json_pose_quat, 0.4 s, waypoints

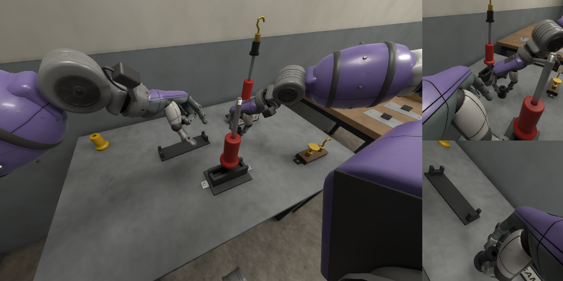R 484 -311 80, 1 0 -100, 94 35 1, 17, tips 15 29 124, 24 61 125, 6 61 125, -10 41 60. L 432 -134 195, -39 -42 -82, -70 71 -3, 44, tips 15 -6 124, 15 -87 125, 6 -44 74, -10 -40 66. Base. Camera 189 -39 425, 61 -33 -72, -48 -88 0
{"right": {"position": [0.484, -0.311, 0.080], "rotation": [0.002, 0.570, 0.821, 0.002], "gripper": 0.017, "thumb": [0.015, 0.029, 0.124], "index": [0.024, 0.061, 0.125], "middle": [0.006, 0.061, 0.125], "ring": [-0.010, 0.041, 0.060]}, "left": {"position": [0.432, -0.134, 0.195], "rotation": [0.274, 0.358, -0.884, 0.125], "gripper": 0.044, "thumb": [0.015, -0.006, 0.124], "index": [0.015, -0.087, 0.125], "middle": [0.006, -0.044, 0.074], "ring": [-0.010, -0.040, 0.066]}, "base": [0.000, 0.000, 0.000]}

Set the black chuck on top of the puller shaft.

{"right": {"position": [0.465, -0.291, 0.178], "rotation": [-0.001, 0.492, 0.871, 0.001], "gripper": 0.002, "thumb": [0.017, 0.049, 0.117], "index": [0.022, 0.050, 0.121], "middle": [0.006, 0.051, 0.121], "ring": [-0.010, 0.042, 0.056]}, "left": {"index": [0.015, -0.088, 0.126], "ring": [-0.010, -0.041, 0.065]}}
